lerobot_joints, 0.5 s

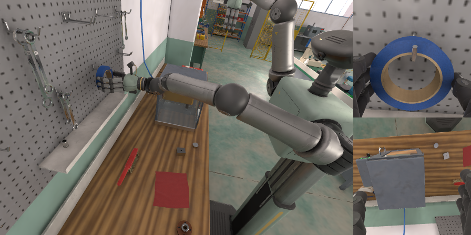R joints 159 -2 128 66 -57 112 -15, 395 -504 807, 0 0 -100, 0 100 0, 126, tips 0 -75 145, 23 74 147, 0 74 147, -23 74 147. L joints 107 -4 -127 53 -25 -42 -124, 911 -14 567, 100 1 -5, 1 -100 -1, 106, tips 0 62 146, 23 -56 147, 0 -61 146, -23 -57 147. Torso joints 945. Camera 549 658 935, 3 -80 -60, -98 -14 15
{"right_j1.pos": 158.8, "right_j2.pos": -2.5, "right_j3.pos": 127.8, "right_j4.pos": 66.2, "right_j5.pos": -57.2, "right_j6.pos": 111.8, "right_j7.pos": -15.1, "right_grip.pos": 100, "right_thumb_x.pos": 0.0, "right_thumb_y.pos": -75.3, "right_thumb_z.pos": 145.1, "right_index_x.pos": 23.0, "right_index_y.pos": 73.6, "right_index_z.pos": 146.7, "right_middle_x.pos": 0.0, "right_middle_y.pos": 73.6, "right_middle_z.pos": 146.7, "right_ring_x.pos": -23.0, "right_ring_y.pos": 73.6, "right_ring_z.pos": 146.7, "left_j1.pos": 107.0, "left_j2.pos": -3.6, "left_j3.pos": -127.1, "left_j4.pos": 53.2, "left_j5.pos": -24.6, "left_j6.pos": -41.6, "left_j7.pos": -124.4, "left_grip.pos": 84, "left_thumb_x.pos": 0.0, "left_thumb_y.pos": 62.4, "left_thumb_z.pos": 145.7, "left_index_x.pos": 23.0, "left_index_y.pos": -56.2, "left_index_z.pos": 147.4, "left_middle_x.pos": 0.0, "left_middle_y.pos": -61.2, "left_middle_z.pos": 146.5, "left_ring_x.pos": -23.0, "left_ring_y.pos": -56.9, "left_ring_z.pos": 147.3, "t1.pos": 944.8}

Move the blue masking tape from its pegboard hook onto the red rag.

{"right_j1.pos": 158.9, "right_j2.pos": -2.5, "right_j3.pos": 127.8, "right_j4.pos": 66.4, "right_j5.pos": -57.2, "right_j6.pos": 111.7, "right_j7.pos": -15.2, "right_grip.pos": 100, "right_thumb_x.pos": 0.0, "right_thumb_y.pos": -75.3, "right_thumb_z.pos": 145.1, "right_index_x.pos": 23.0, "right_index_y.pos": 73.6, "right_index_z.pos": 146.8, "right_middle_x.pos": 0.0, "right_middle_y.pos": 73.6, "right_middle_z.pos": 146.8, "right_ring_x.pos": -23.0, "right_ring_y.pos": 73.6, "right_ring_z.pos": 146.8, "left_j1.pos": 109.7, "left_j2.pos": -2.4, "left_j3.pos": -125.5, "left_j4.pos": 55.8, "left_j5.pos": -27.0, "left_j6.pos": -41.5, "left_j7.pos": -124.0, "left_grip.pos": 72, "left_thumb_x.pos": 0.0, "left_thumb_y.pos": 45.4, "left_thumb_z.pos": 147.2, "left_index_x.pos": 23.0, "left_index_y.pos": -48.9, "left_index_z.pos": 148.1, "left_middle_x.pos": 0.0, "left_middle_y.pos": -47.8, "left_middle_z.pos": 147.7, "left_ring_x.pos": -23.0, "left_ring_y.pos": -49.3, "left_ring_z.pos": 148.1, "t1.pos": 944.8}
